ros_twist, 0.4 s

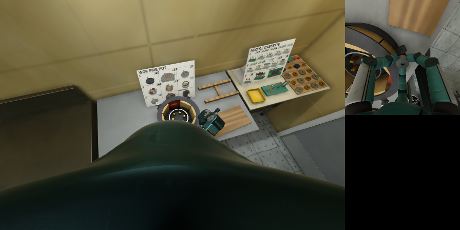R 364 -204 130, 0 0 -100, -100 -8 0, 22, tips 0 -20 150, 17 10 152, -16 9 152. Base. Camera 90 -2 911, 41 -1 -91, -2 -100 0

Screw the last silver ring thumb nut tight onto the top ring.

twist: {linear: {x: 0.000, y: 0.000, z: -0.001}, angular: {x: 0.02, y: -0.01, z: -1.20}}
gripper: {position: 0.007}
thumb: {thumb_x: 0.000, thumb_y: -0.001, thumb_z: 0.002}
index: {index_x: 0.000, index_y: 0.001, index_z: 0.003}
middle: {middle_x: -0.003, middle_y: 0.000, middle_z: 0.003}
cmd_vel: {linear: {x: 0.000, y: 0.000}, angular: {z: 0.000}}
